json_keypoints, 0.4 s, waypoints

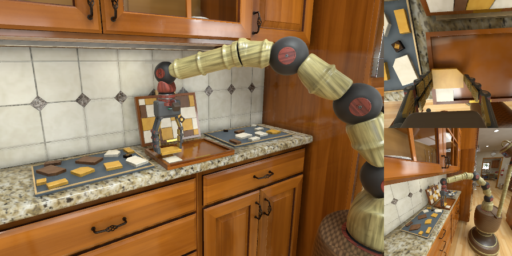R 706 183 55, 0 0 -100, -34 -94 0, 82. Base. Camera 39 847 351, 62 -75 -23, -77 -63 -2
{"arm": {"points": [705.5, 183.1, 175.1, 723.4, 231.1, 55.2, 688.6, 134.9, 55.1]}, "base": [0.0, 0.0, 0.000]}

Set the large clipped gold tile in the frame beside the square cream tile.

{"arm": {"points": [704.9, 180.9, 175.2, 722.0, 226.7, 55.2, 688.8, 135.0, 55.1]}, "base": [0.1, -0.1, 0.000]}
